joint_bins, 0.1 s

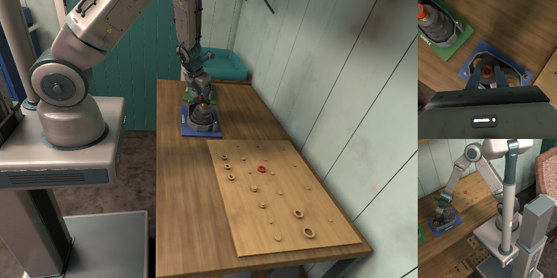R joints -5 35 38 124 82 -19 -90, 474 305 906, 38 28 -88, 58 -81 0, 33. Torso joints 536. Base. Camera 262 -574 1341, 24 77 -59, 97 -19 15

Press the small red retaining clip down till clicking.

133 132 137 121 160 117 94 76 128 128 128 128
